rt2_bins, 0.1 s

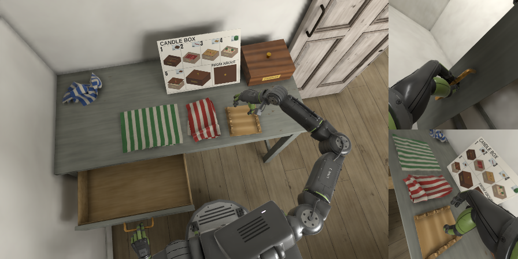R 573 -217 971, -7 10 -99, 82 57 0, 60, tips 15 9 124, 24 84 125, 6 84 125, -10 40 66, -22 39 60. L 206 417 726, 97 5 -22, -23 8 -97, 0, tips 17 -39 125, 23 -49 125, 5 -44 121, -10 -43 56, -22 -42 50. Base. Camera 122 138 2052, 35 -9 -93, -27 -96 -2

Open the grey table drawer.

0 128 128 128 128 128 128 96 128 128 128 128 128 128 128 128 128 128 128 128 128 128 128 124 128 128 128 128 128 255 128 128 128 128 128 128 128 128 128 128 128 128 128 128 128 128 128 128
